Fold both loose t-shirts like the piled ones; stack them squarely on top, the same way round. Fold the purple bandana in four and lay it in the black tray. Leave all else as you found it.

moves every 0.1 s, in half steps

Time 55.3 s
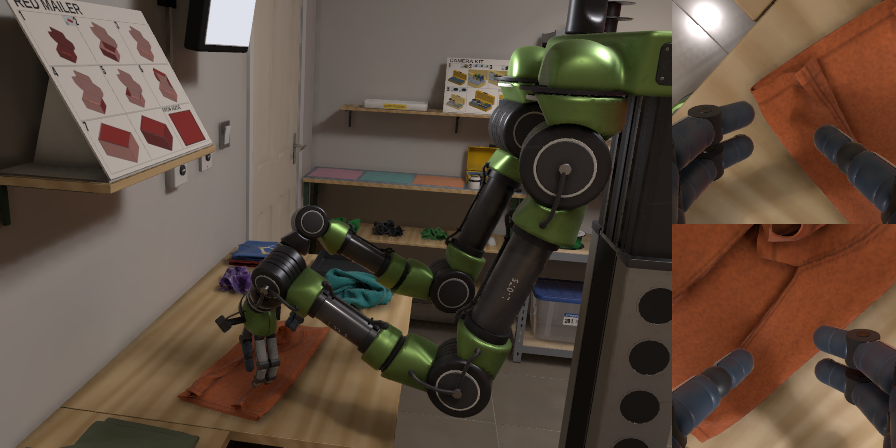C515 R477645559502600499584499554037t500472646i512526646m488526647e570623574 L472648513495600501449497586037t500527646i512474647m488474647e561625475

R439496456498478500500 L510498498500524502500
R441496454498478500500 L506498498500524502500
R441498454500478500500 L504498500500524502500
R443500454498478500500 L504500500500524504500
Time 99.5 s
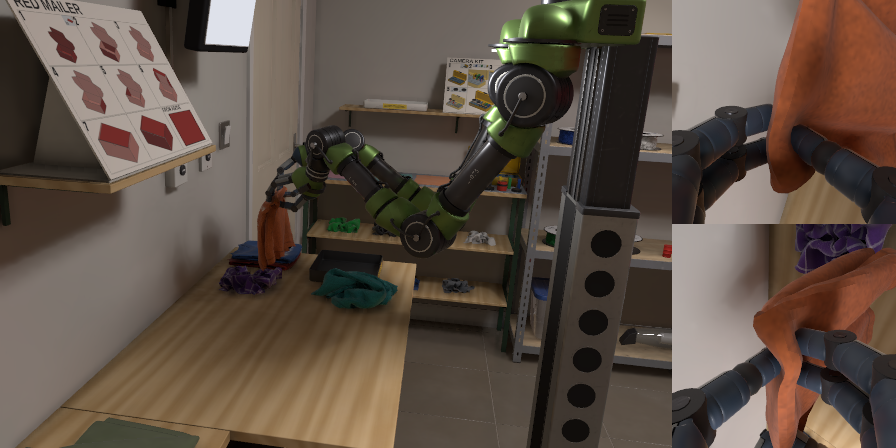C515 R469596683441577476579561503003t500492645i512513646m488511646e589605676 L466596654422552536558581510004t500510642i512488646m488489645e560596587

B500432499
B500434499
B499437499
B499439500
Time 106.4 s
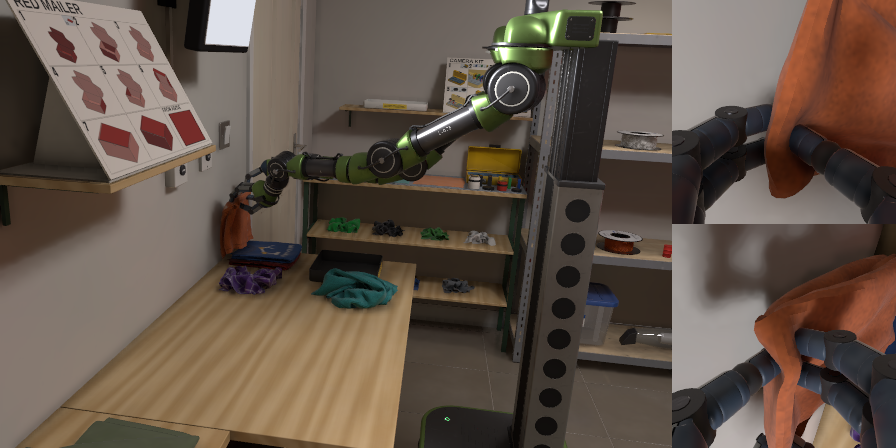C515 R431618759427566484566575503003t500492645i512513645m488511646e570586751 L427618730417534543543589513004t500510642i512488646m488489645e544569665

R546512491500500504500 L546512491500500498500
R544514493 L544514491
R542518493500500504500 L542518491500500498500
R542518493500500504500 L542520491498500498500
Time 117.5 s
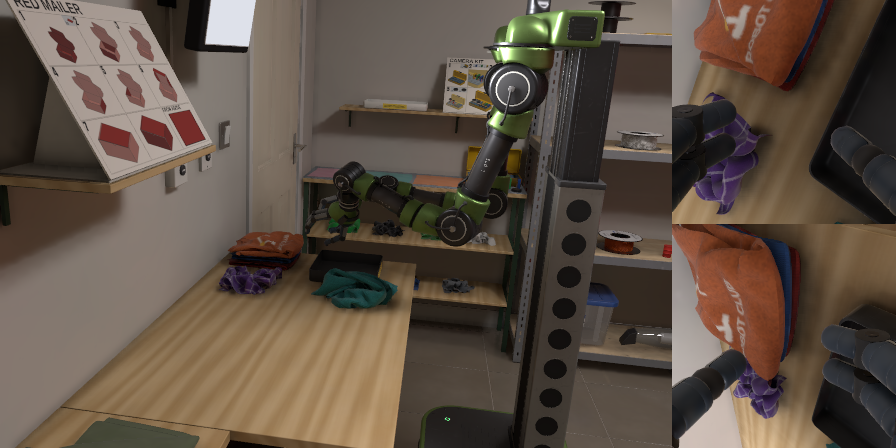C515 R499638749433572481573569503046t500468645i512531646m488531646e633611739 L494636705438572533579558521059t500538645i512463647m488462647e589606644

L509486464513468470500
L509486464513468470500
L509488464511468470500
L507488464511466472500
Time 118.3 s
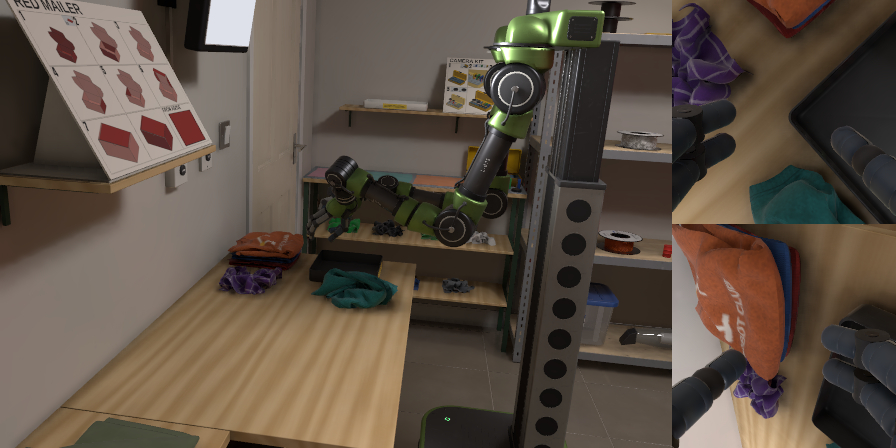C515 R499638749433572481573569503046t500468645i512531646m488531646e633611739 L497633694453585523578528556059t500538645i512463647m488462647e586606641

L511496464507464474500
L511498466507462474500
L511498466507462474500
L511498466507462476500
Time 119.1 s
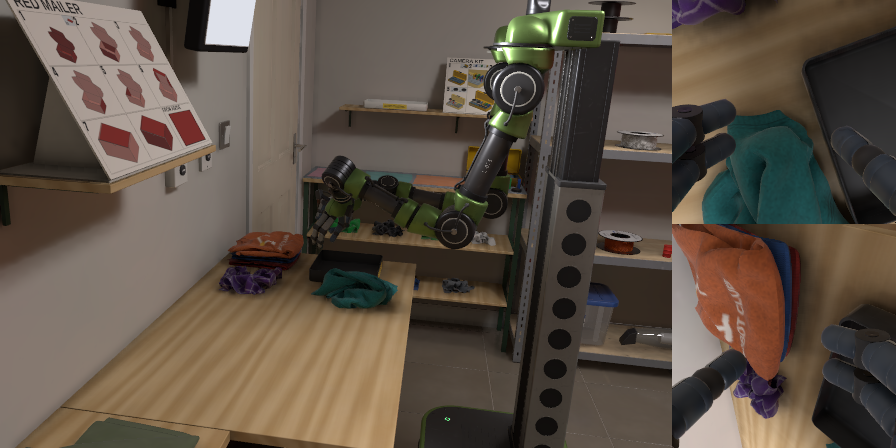C515 R499638749433572481573569503046t500468645i512531646m488531646e633611739 L500633683470595512553506585059t500538645i512463647m488462647e586606638

L513498468501460478500
L513498468501460478500
L515498468499460478500
L513498468499460480500
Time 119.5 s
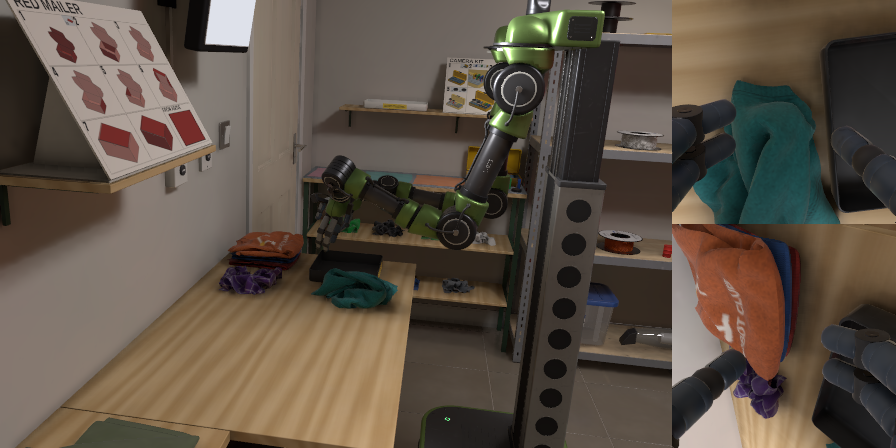C515 R499638749433572481573569503046t500468645i512531646m488531646e633611739 L502633678480598507534500594059t500538645i512463647m488462647e587606637

L513498470498462482500
L513498474498466484500
L511498478498472488500
L508498484498480490500
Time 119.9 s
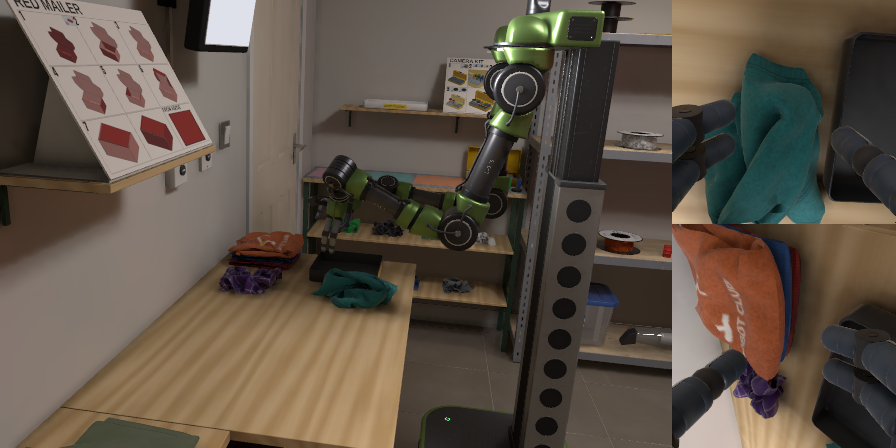C515 R499638749433572481573569503046t500468645i512531646m488531646e633611739 L504633674487599503516499599059t500538645i512463647m488462647e587607636

L506500490498488494500
hold
hold
L502498498500498500500
hold
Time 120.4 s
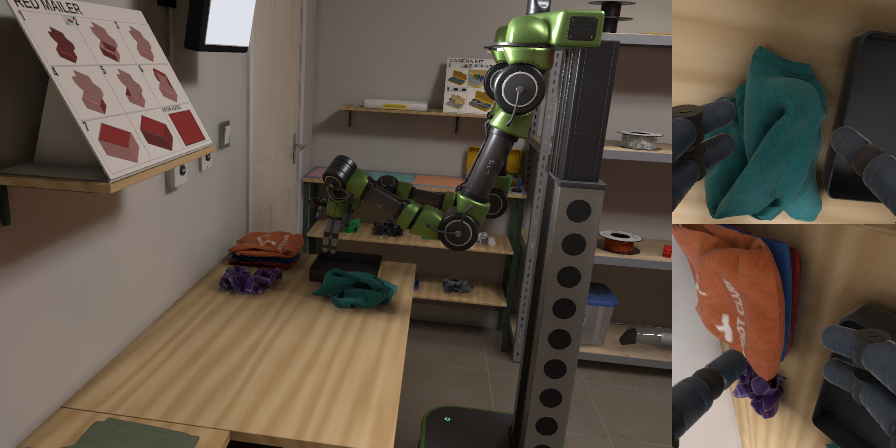C515 R499638749433572481573569503046t500468645i512531646m488531646e633611739 L504633673489599502512499599059t500538645i512463647m488462647e587607636

hold
L510500502t500496500i500504500m500504500
L520500505500500498500t500489500i500511500m500511500
L534500507t500494500i500504500m500505500
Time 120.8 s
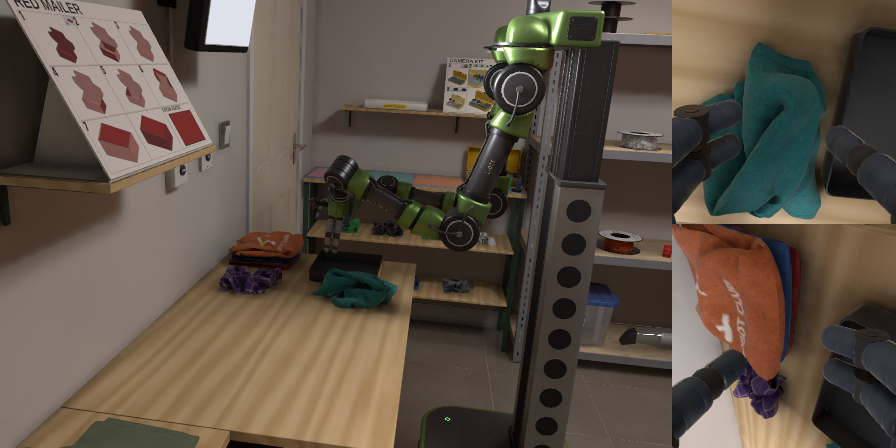C515 R499638749433572481573568503046t500468645i512531646m488531646e633611739 L506633674490599502512499599047t500532645i512468647m488468647e588607636

L546502509498500496500t500498500i500502500m500502500
L558504510498500496500t500499500i500501500m500502500
L568510512498500494500t500490497i500509498m500509498
L572512514t500497500i500503500m500503500
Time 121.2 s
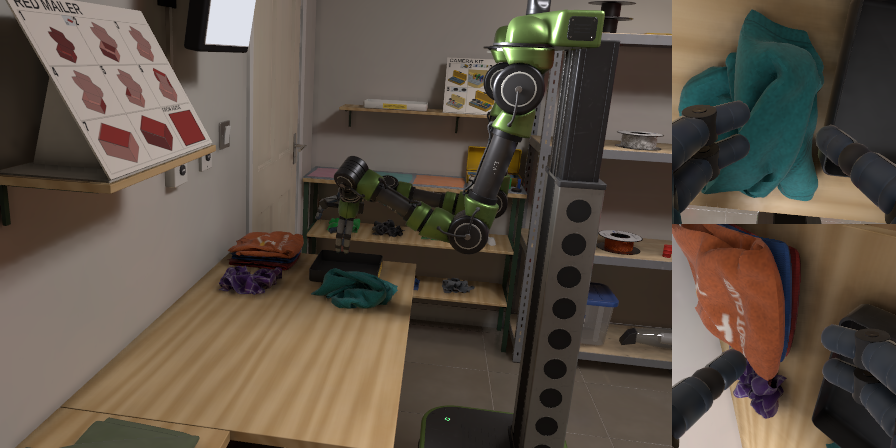C515 R499638749433572481573569503046t500468645i512531646m488531646e633611739 L513634675492600501512500599041t500529645i512471646m488471646e594608635

L574516514500500494500t500495499i500504499m500504499
L574520514t500489497i500509498m500509498
L574522514498500494500t500499500i500502500m500502500
L572524512t500505502i500498501m500498501
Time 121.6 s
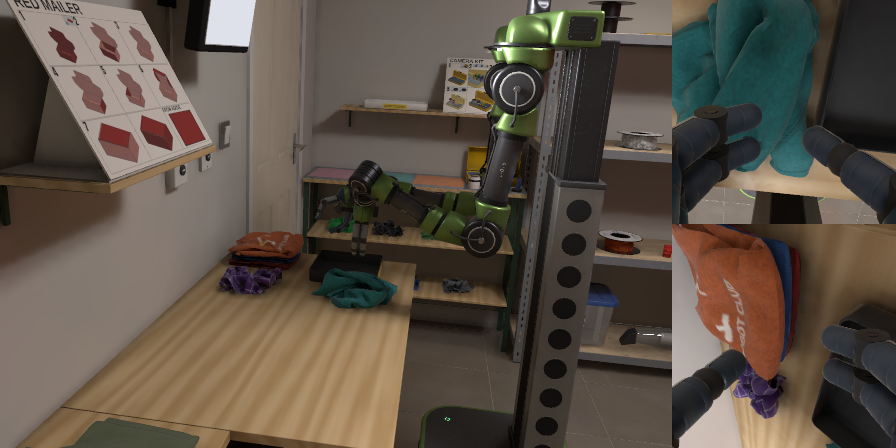C515 R499638749433572481573569503046t500468645i512531646m488531646e633611739 L526637678495600501512500599027t500521643i512478645m488478645e603610634

L572528512498500494500
L570532512m500497501
L568536512500500494500
L564540510
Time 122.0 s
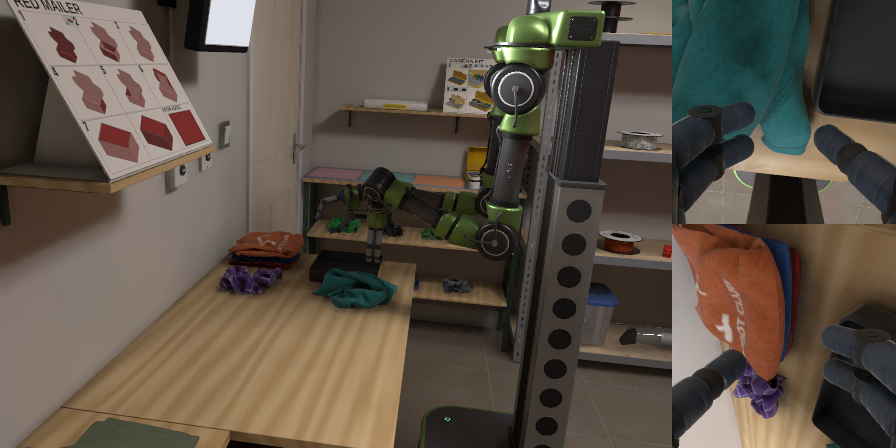C515 R499638749433572481573569503046t500468645i512531646m488531646e633611739 L537642680498600500512500599036t500527645i512474646m488474647e612611631

L560544510500500496500
L554546507500500496500
L546544505
L536536503500500498500
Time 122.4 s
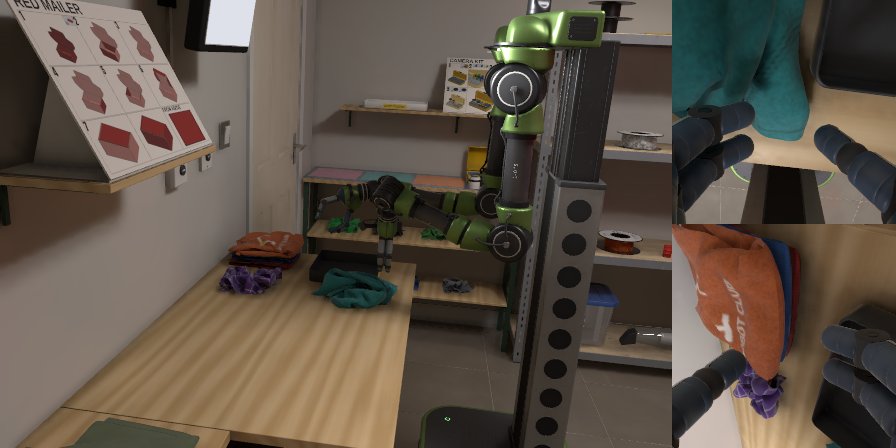C515 R499638749433572481573569503046t500468645i512531646m488531646e633611739 L545649681500600500512500599036t500528645i512474646m488474647e619610628

L528528503
L518518502
hold
hold
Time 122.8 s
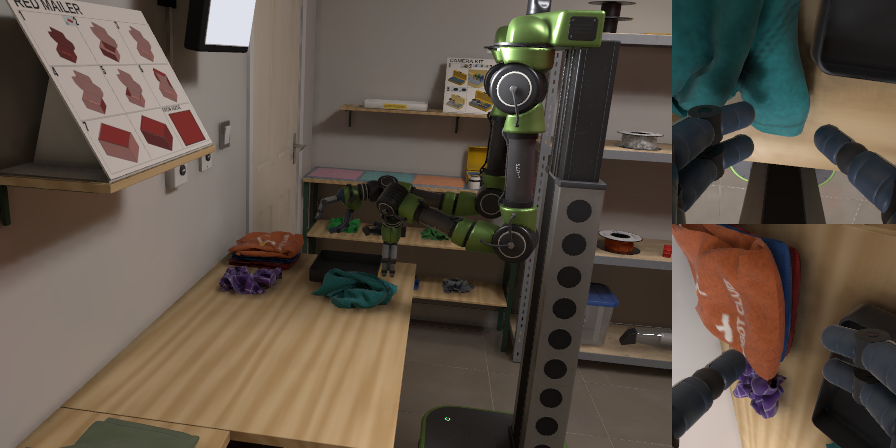C515 R499638749433572481573569503046t500468645i512531646m488531646e633611739 L548652681500600500512500599036t500528645i512474646m488474647e622610626

hold
hold
L502502500
L502508500
L502514500
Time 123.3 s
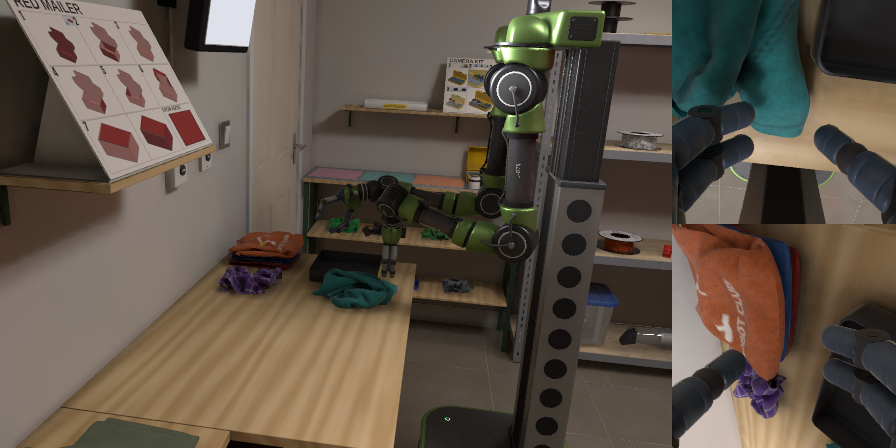C515 R499638749433572481573569503046t500468645i512531646m488531646e633611739 L548653681500600500512500599036t500528645i512474646m488474647e622610626

L502520500
L502526502
L502532502
L504536504
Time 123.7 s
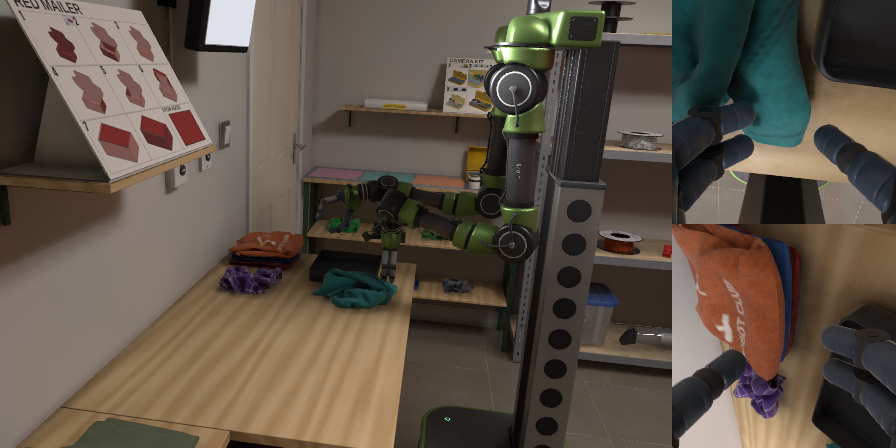C515 R499638749433572481573569503046t500468645i512531646m488531646e633611739 L548658682500600500512500599036t500528645i512474646m488474647e622610626

L504536502
L504532502
L504530502
L504524502
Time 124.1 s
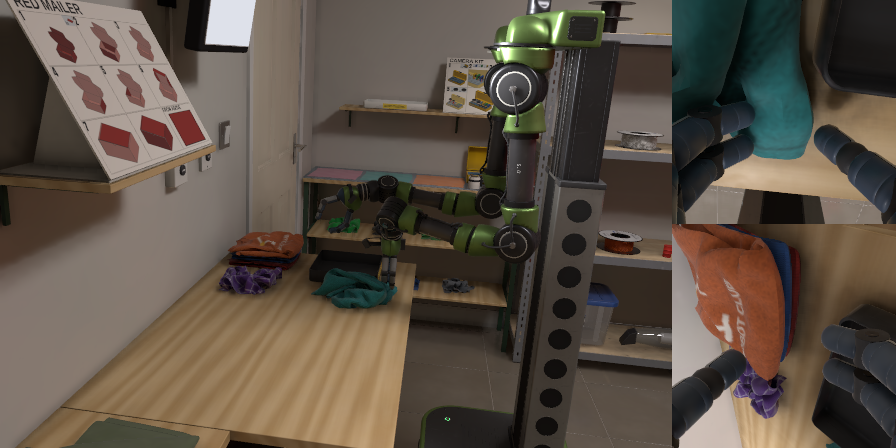C515 R499638749433572481573569503046t500468645i512531646m488531646e633611739 L548663682500600500512500599036t500528645i512474646m488474647e623610625

L502518502
hold
L502504500
L502502500
hold
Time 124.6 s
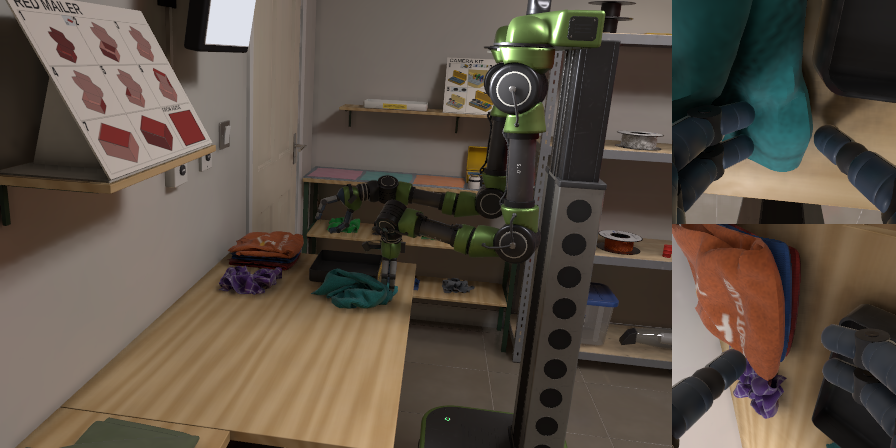C515 R499638749433572481573569503046t500468645i512531646m488531646e633611739 L548665683500600500512500599037t500528645i512474646m488474647e623610625

Li500499501
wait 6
L502502500
L502504500
L502506500i500500499
L502508500
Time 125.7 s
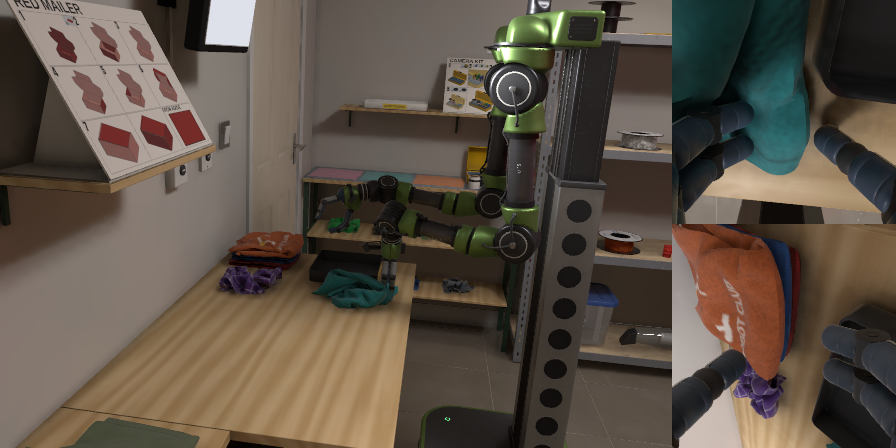C515 R499638749433572481573569503046t500468645i512531646m488531646e633611739 L548665683500600500512500599037t500528645i512473646m488474647e623610625

hold
Lm500499500
hold
Li500501501
L502502498502502498500
hold
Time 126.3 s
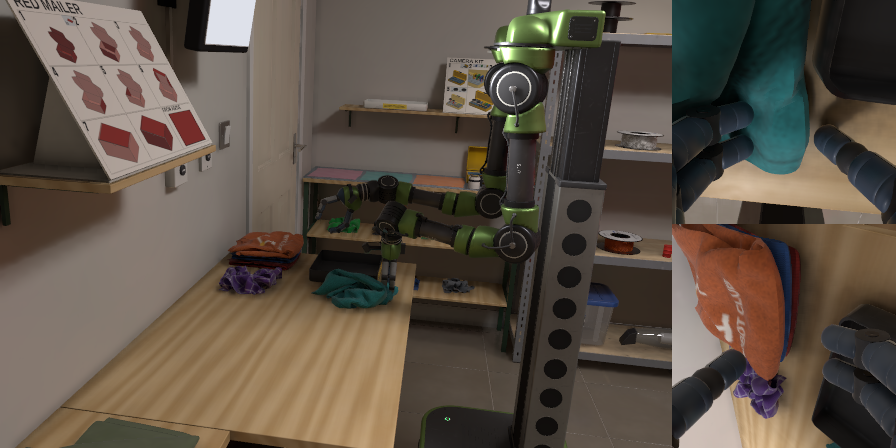C515 R499638749433572481573569503046t500468645i512531646m488531646e633611739 L548666683500600500512500599037t500528645i512473646m488474646e623610625

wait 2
Li500500501
hold
L502504500
hold
Lm500498501
Lt500495500i500505500m500504500
Lm500505500
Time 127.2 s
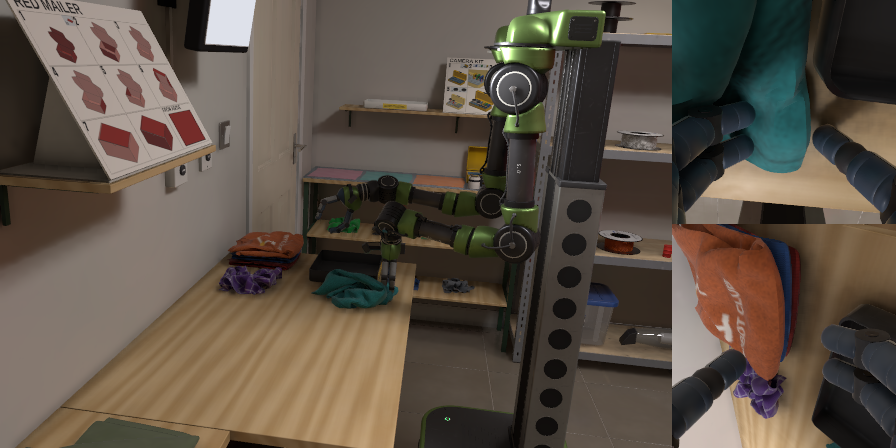C515 R499638749433572481573569503046t500468645i512531646m488531646e633611739 L548666683500600500512500599033t500525646i512475646m488475647e622610625

Lt500495500m500505500
Lt500495500i500504500m500505500
Lt500495500i500504500m500505500
Lt500495500m500505500
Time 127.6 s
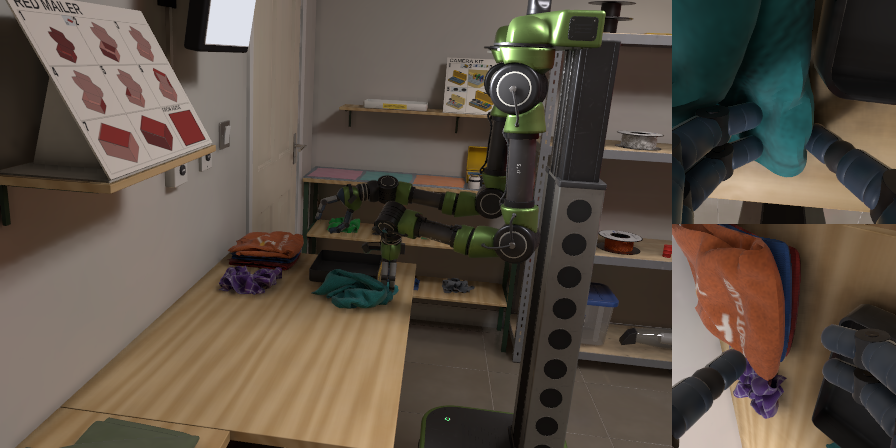C515 R499638749433572481573569503046t500468645i512531646m488531646e633611739 L548666682500600500512500599022t500519645i512479646m488481647e622610625

Lt500495500i500504501m500505500
Lt500495500m500505500
L502504500t500495500i500504501m500505500
Lt500495500i500504500m500505500
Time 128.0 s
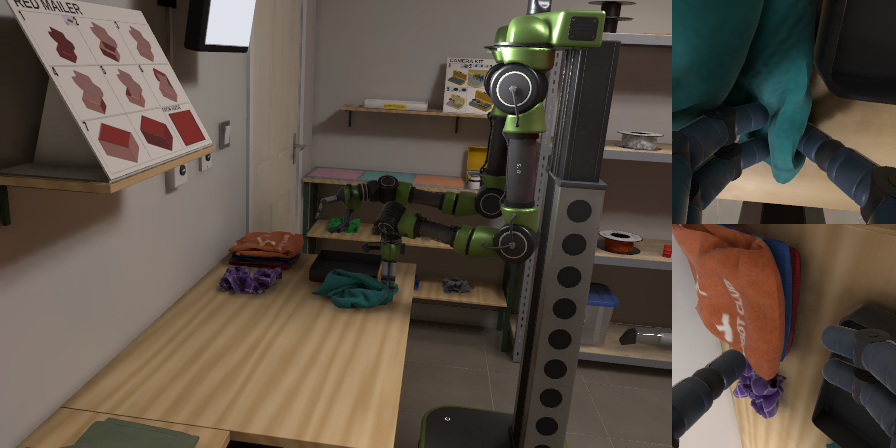C515 R499638749433572481573569503046t500468645i512531646m488531646e633611739 L548666682500600500512500599012t500513646i512483646m488486647e622610625

Lt500495500i500505500m500505500
Lt500495500m500505500
Lt500495500i500504501m500505500
Lt500495500i500504501m500505500
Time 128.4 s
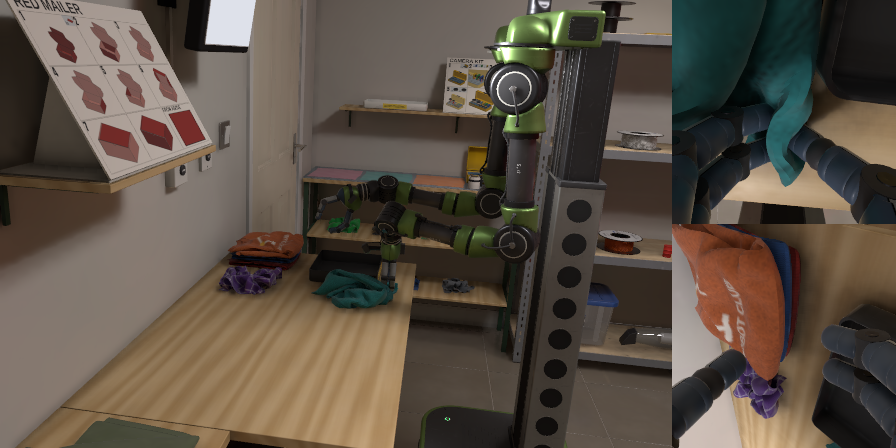C515 R499638749433572481573569503046t500468645i512531646m488531646e633611739 L548666682500600500512500599003t500508646i512487646m488491647e622610626

Lt500494500m500505500
Lt500493499i500499500m500506499
Lt500498499i500499500m500504499
L502504500t500489494i500508497m500509496
Lt500481490i500515495m500515493
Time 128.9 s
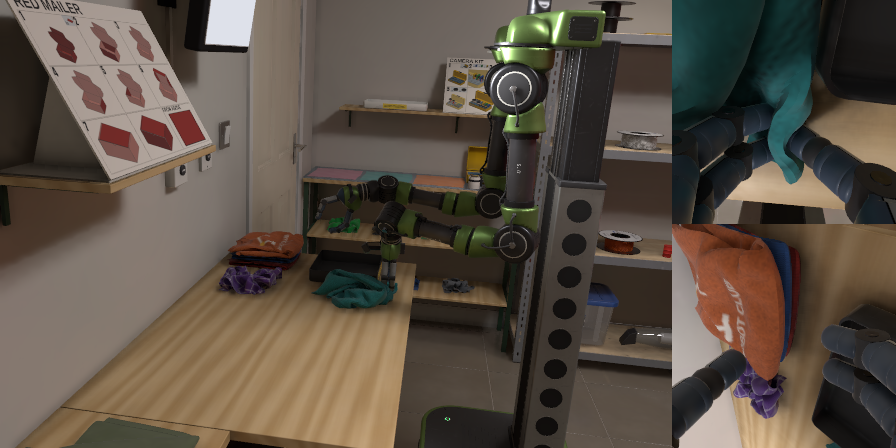C515 R499638749433572481573569503046t500468645i512531646m488531646e633611739 L548666682500600500513500599000t500507646i512487646m488491647e622610626

Lt500475485i500519492m500520490
Lt500476486i500517493
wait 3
L502496500500500502500
L500486498500498504500
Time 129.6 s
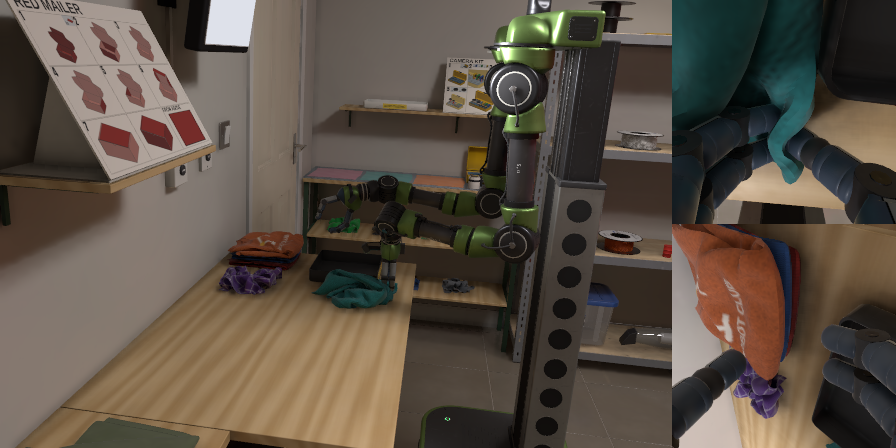C515 R499638749433572481573569503046t500468645i512531646m488531646e633611739 L548666682500600500512500599000t500505646i512490646m488492647e622610625

L498470496502498506500
L494454494502498508500
L492442490502500510500
L488432488502500514500
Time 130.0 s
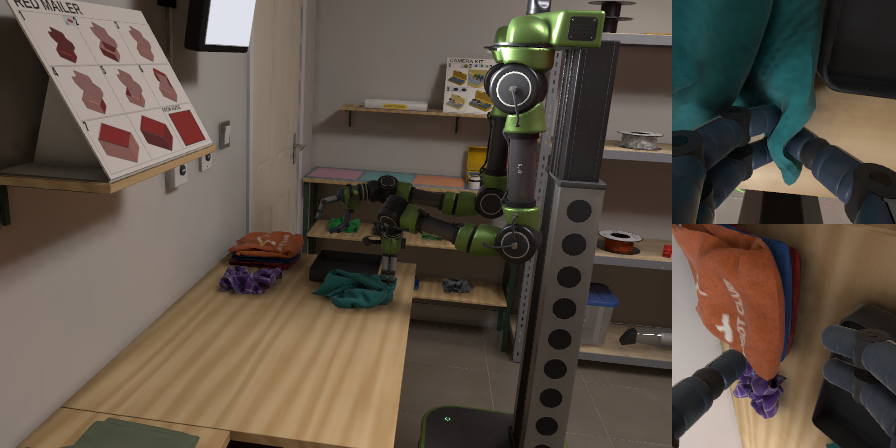C515 R499638749433572481573569503046t500468645i512531646m488531646e633611739 L547660682496600501512500599000t500505646i512491646m488492647e624610625

L486428486502500516500
L482426484504500518500
L480426481503500520500
L477428479503500520500
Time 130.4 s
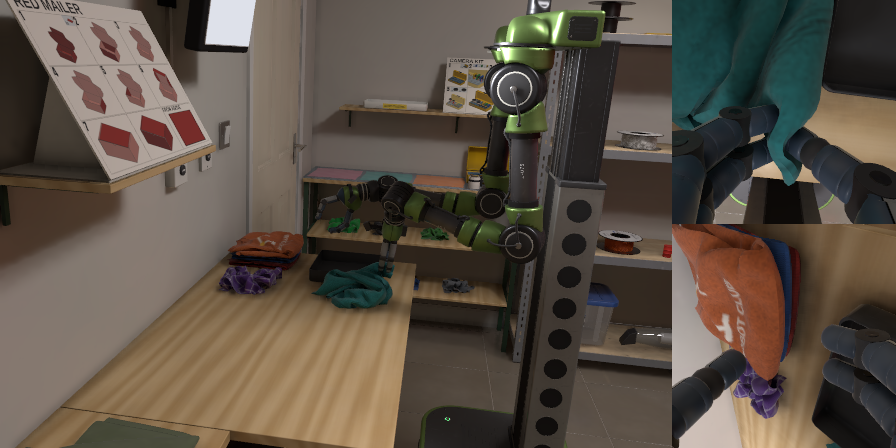C515 R499638749433572481573569503046t500468645i512531646m488531646e633611739 L544648679487599502512499599000t500505646i512491646m488492647e626610624

L475430479503500522500
L473432479503500524500
L471432477503500524500
L469434475503500526500
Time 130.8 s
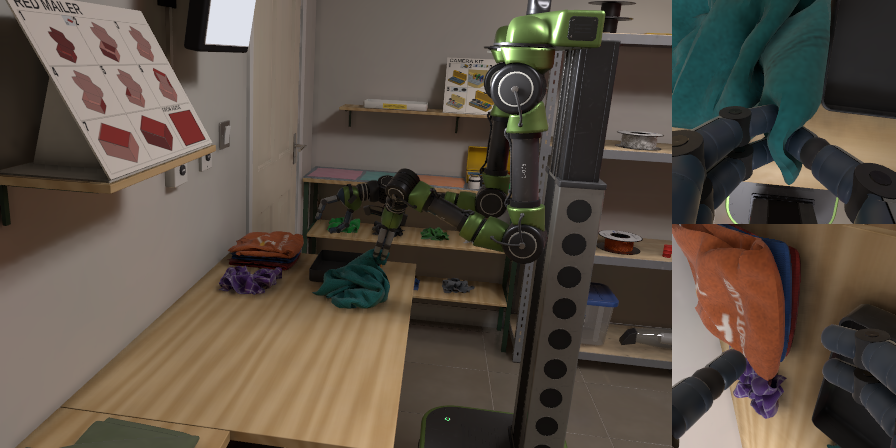C515 R499638749433572481573569503046t500468645i512531646m488531646e633611739 L540639677477597504512499599000t500505646i512491646m488492647e627609624

L467434475503500526500
L467436475503500526500
L467436475503500526500
L467436473503500526500
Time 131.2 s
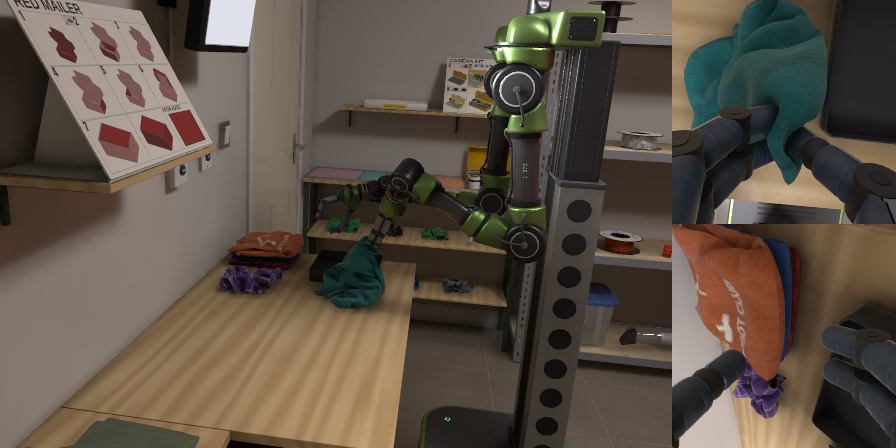C515 R499638749433572481573569503046t500468645i512531646m488531646e633611739 L534627672462592506512498599000t500505646i512491646m488492647e628609625

L467436473503500526500
L467436473503498526500
L465436471503498524500
L465438471503500524500
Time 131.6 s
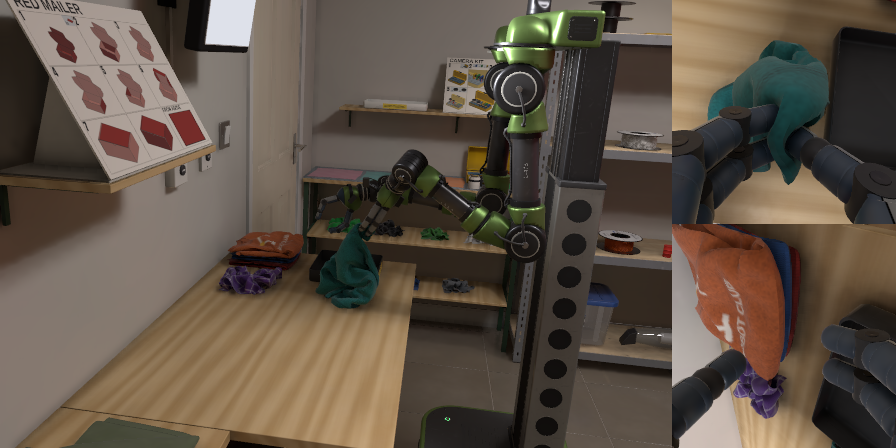C515 R499638749433572481573569503046t500468645i512531646m488531646e633611739 L528617668450586508512498599000t500505646i512491646m488492647e627610626

L465440469503500524500
L465440469503500526500
L463440469503500526500
L463440469503500526500
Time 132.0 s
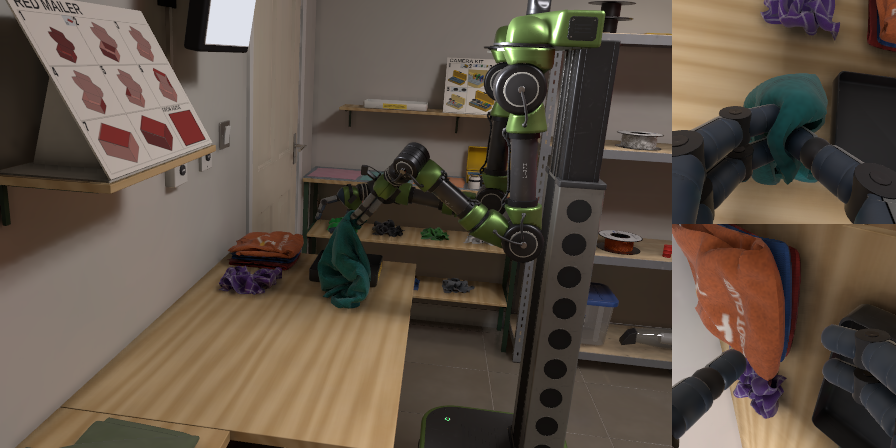C515 R499638749433572481573569503046t500468645i512531646m488531646e633611739 L521608663439579510513497599000t500505646i512491646m488492647e626610628

L463440469503500524500
L463442469503500524500
L463440469503500524500
L463440469503498526500
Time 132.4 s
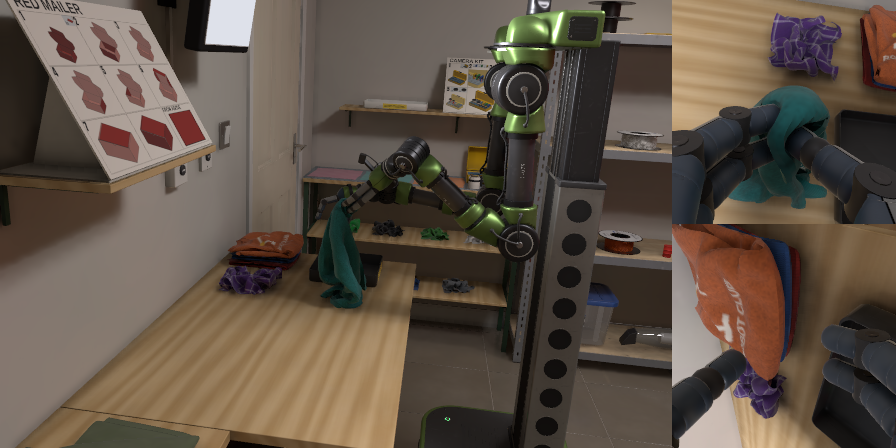C515 R499638749433572481573569503046t500468645i512531646m488531646e633611739 L515598659429570511513497599000t500505646i512491646m488492647e622610629

L463440469503498526500
L465440469503500524500
L463440469503500524500
L463440469503500524500
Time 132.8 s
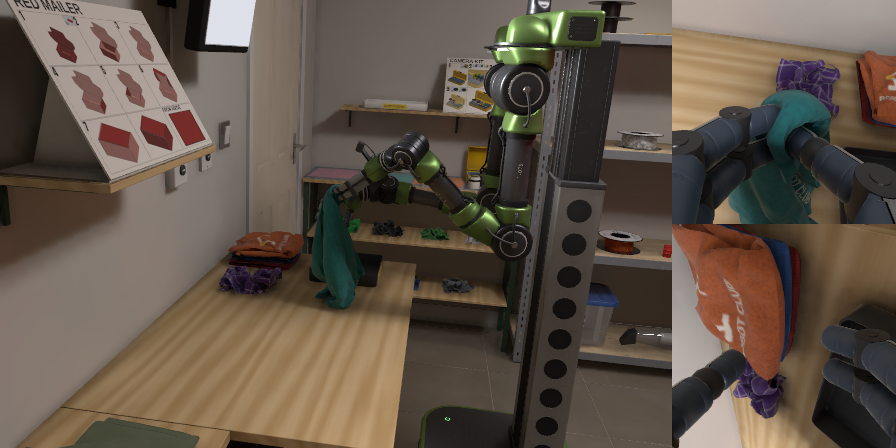C515 R499638749433572481573569503046t500468645i512531646m488531646e633611739 L509589654421560512513497599000t500505646i512491646m488492647e618611630

L463440469503500526500
L465440471503500526500
L467444471503498524500
L471448475503500520500
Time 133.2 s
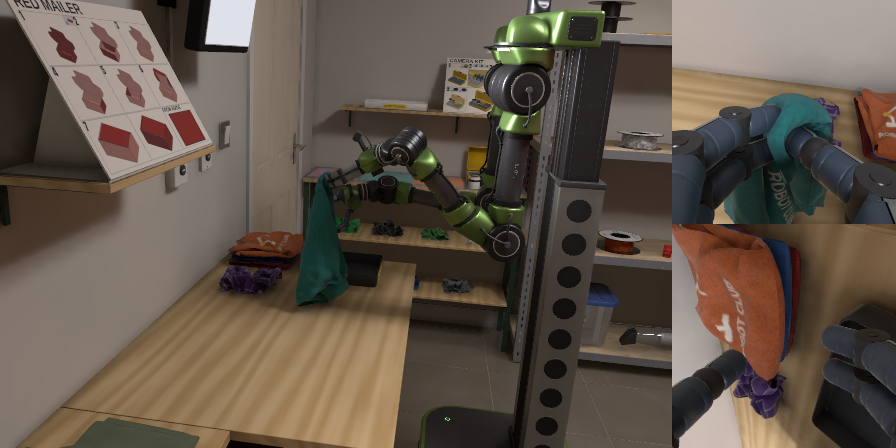C515 R499638749433572481573569503046t500468645i512531646m488531646e633611739 L502579649413548513514497599000t500505646i512491646m488492647e612611630

L477460479502500516500
L482468486502500514500
hold
L498488496
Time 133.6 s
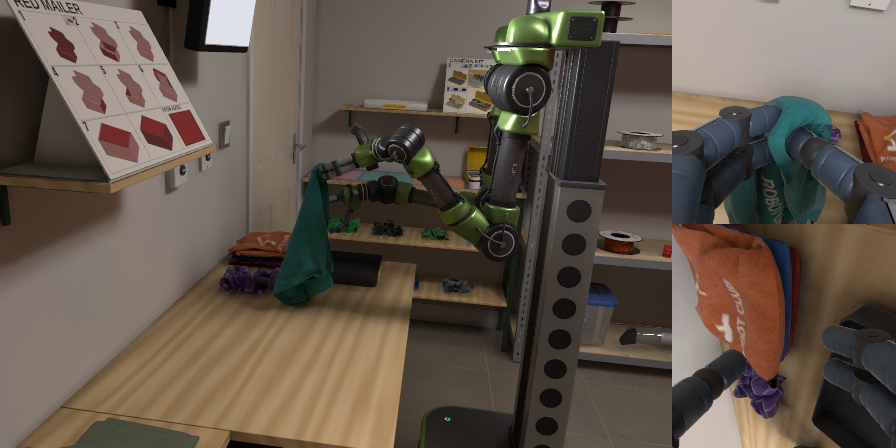C515 R499638749433572481573568503046t500468645i512531646m488531646e633611739 L499574647410541514514497599000t500505646i512491646m488492647e609610629

hold
hold
hold
hold
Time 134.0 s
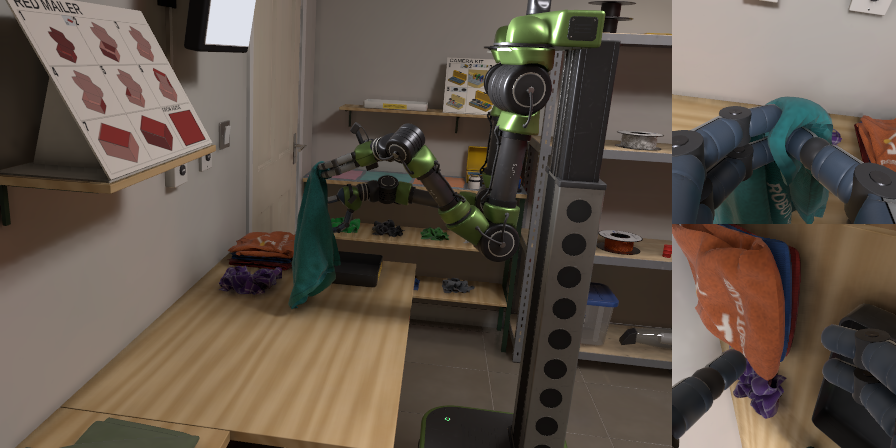C515 R499638749433572481573569503046t500468645i512531646m488531646e633611739 L499573646410541514514497599000t500505646i512491646m488492647e609610629

hold
hold
hold
hold
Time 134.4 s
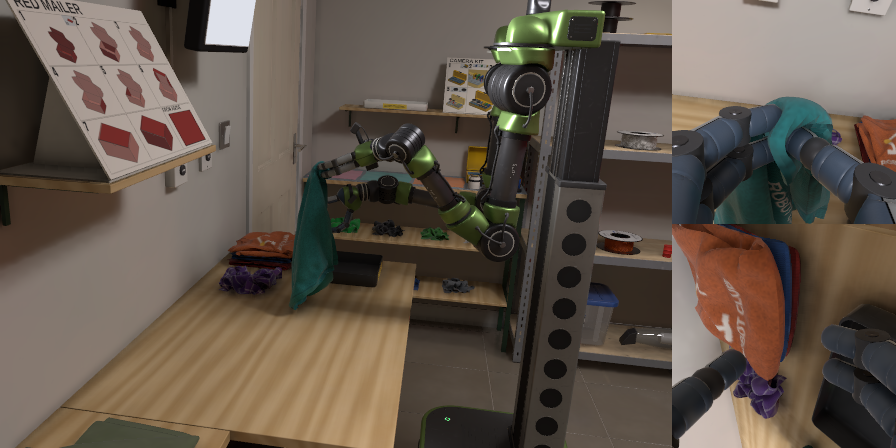C515 R499638749433572481573568503046t500468645i512531646m488531646e633611739 L499573646410541514514497599000t500505646i512491646m488492647e609610629

hold
hold
hold
hold
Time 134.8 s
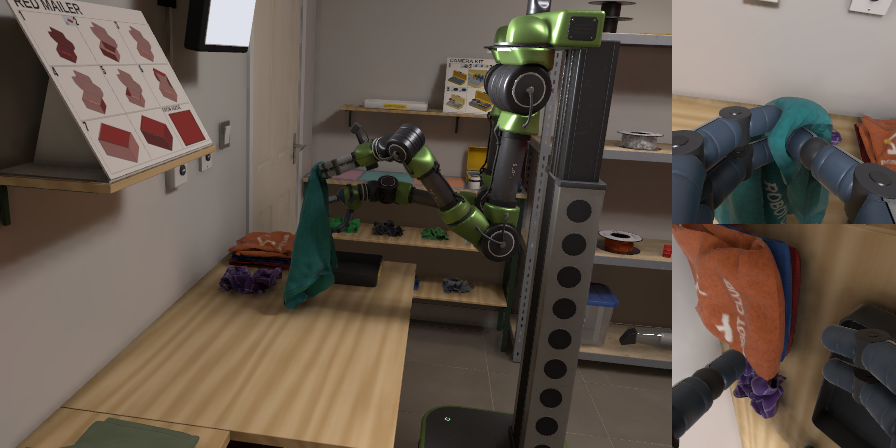C515 R499638749433572481573569503046t500468645i512531646m488531646e633611739 L499573646410541514514497599000t500505646i512491646m488492647e609610629

hold
hold
hold
hold
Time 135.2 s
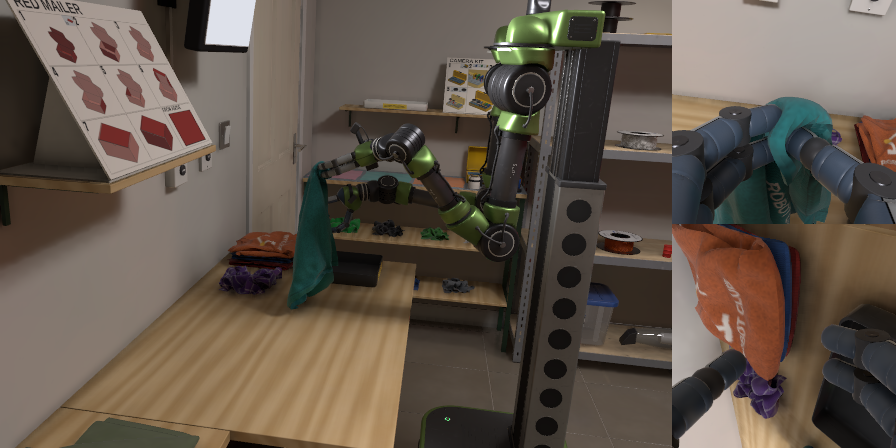C515 R499638749433572481573569503046t500468645i512531646m488531646e633611739 L499573646410541514514497599000t500505646i512491646m488492647e609610629

hold
hold
hold
hold
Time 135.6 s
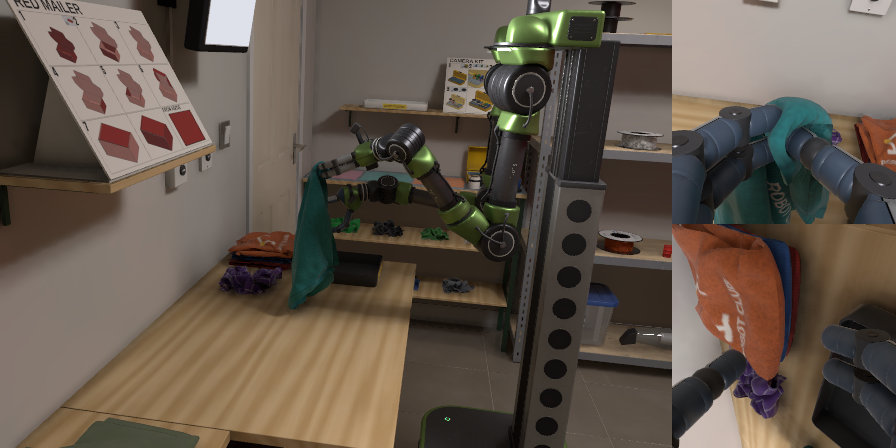C515 R499638749433572481573569503046t500468645i512531646m488531646e633611739 L499573646410541514514497599000t500505646i512491646m488492647e609610629

hold
hold
hold
hold
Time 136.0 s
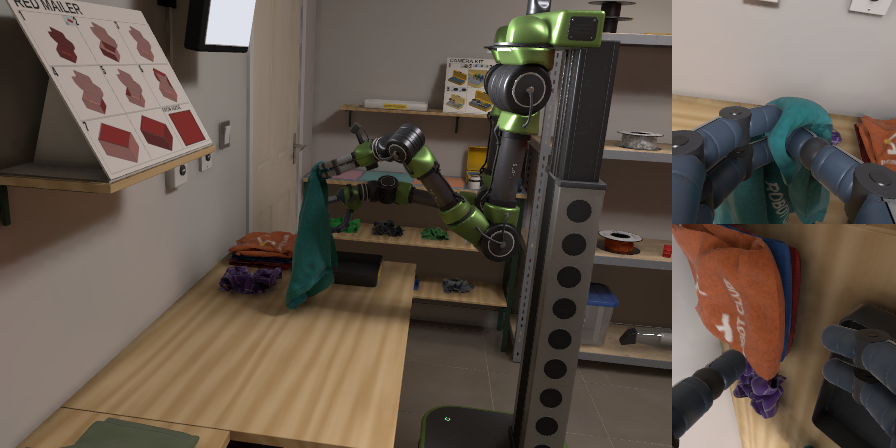C515 R499638749433572481573569503046t500468645i512531646m488531646e633611739 L499573646410541514514497599000t500505646i512491646m488492647e609610629

hold
hold
hold
hold
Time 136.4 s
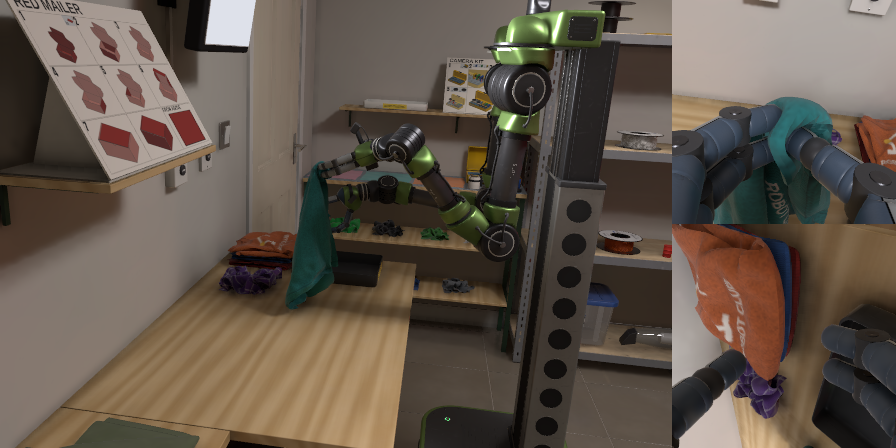C515 R499638749433572481573569503046t500468645i512531646m488531646e633611739 L499573646410541514514497599000t500505646i512491646m488492647e609610629

hold
hold
hold
hold
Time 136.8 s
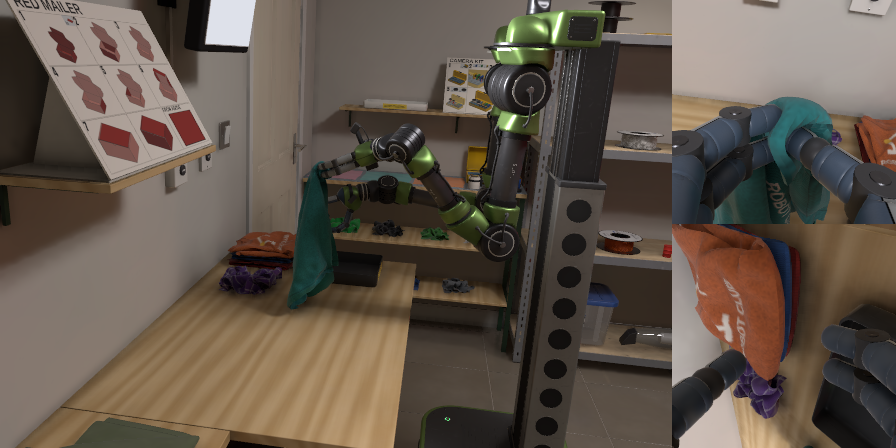C515 R499638749433572481573568503046t500468645i512531646m488531646e633611739 L499573646410541514514497599000t500505646i512491646m488492647e609610629

hold
hold
R502496500 L502496500
R502490500e500492500 L502490500e498490500
R502478500e500478500 L502478500e500478500
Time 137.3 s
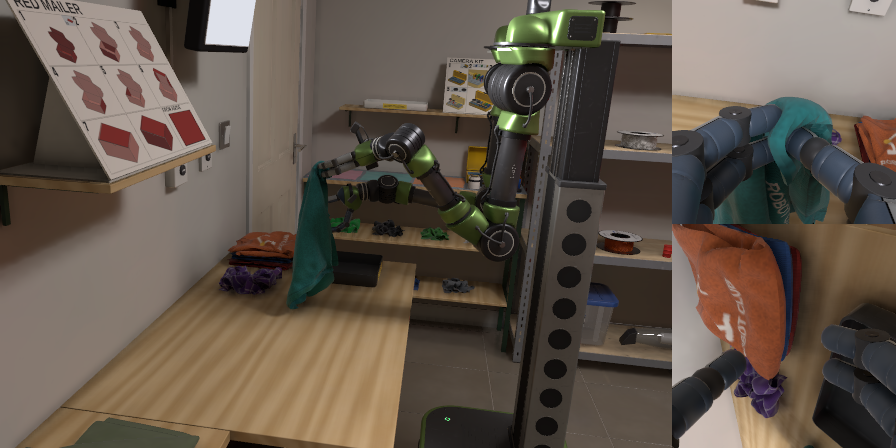C515 R499637749433572481573569503046t500468645i512531646m488531646e633610739 L499573646410541514514497599000t500505646i512491646m488492647e609610629

R502462500e500462500 L502462500e500462500
R502448500e498450500 L502448500e498450500
R502434500e498444500 L502434500e492444500
R502430500e498442500 L502428500e488442498
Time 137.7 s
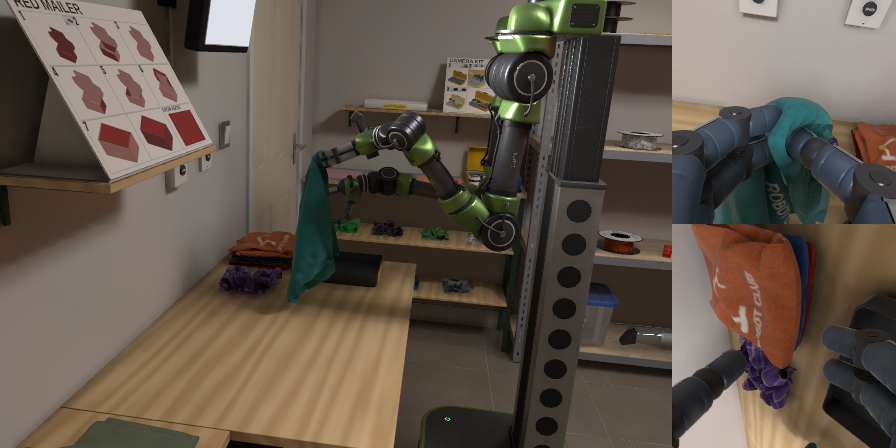C515 R499629749433572481573569503046t500468645i512531646m488531646e633604739 L498565646410541514514497599000t500505646i512491646m488492647e608604629

R502432500e498442500 L502432500e490442500
R502438500e498442500 L502436500e496442500
R502440500e498442500 L504440500e500442500
R502440500e498442500 L504440500e500442500
